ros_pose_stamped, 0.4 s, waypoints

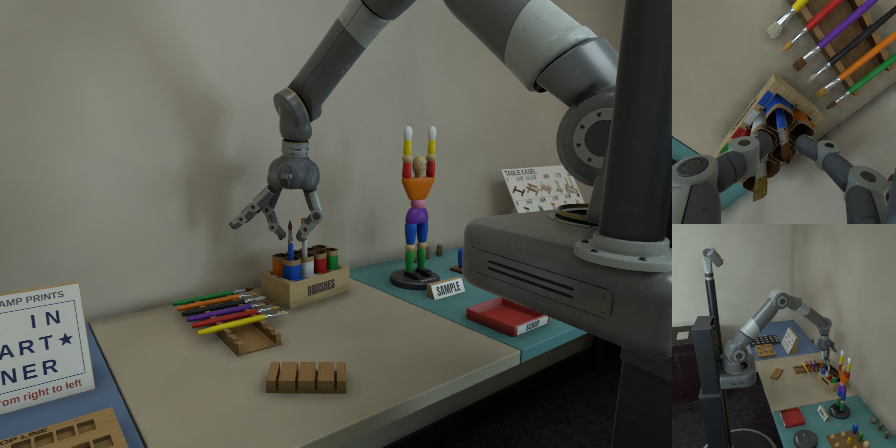R 669 197 173, 12 2 -99, 60 79 9, 23, tips 0 -24 176, 30 123 159, 0 22 178, -30 121 161. Base. Camera -312 593 403, 87 -45 -20, -46 -89 0
pose: {position: {x: 0.6692, y: 0.1968, z: 0.1726}, orientation: {x: 0.319, y: 0.946, z: 0.027, w: 0.053}}
gripper: {position: 0.0234}
thumb: {thumb_x: 0.0000, thumb_y: -0.0245, thumb_z: 0.1757}
index: {index_x: 0.0303, index_y: 0.1227, index_z: 0.1588}
middle: {middle_x: 0.0000, middle_y: 0.0223, middle_z: 0.1781}
ring: {ring_x: -0.0303, ring_y: 0.1207, ring_z: 0.1606}
base: {forward: 0.0000, left: 0.0000, turn_left: 0.000}

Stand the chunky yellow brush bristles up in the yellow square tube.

pose: {position: {x: 0.6685, y: 0.1967, z: 0.2226}, orientation: {x: 0.319, y: 0.946, z: 0.027, w: 0.054}}
gripper: {position: 0.0240}
thumb: {thumb_x: 0.0000, thumb_y: -0.0246, thumb_z: 0.1755}
index: {index_x: 0.0303, index_y: 0.1254, index_z: 0.1562}
middle: {middle_x: 0.0000, middle_y: 0.0232, middle_z: 0.1783}
ring: {ring_x: -0.0303, ring_y: 0.1231, ring_z: 0.1581}
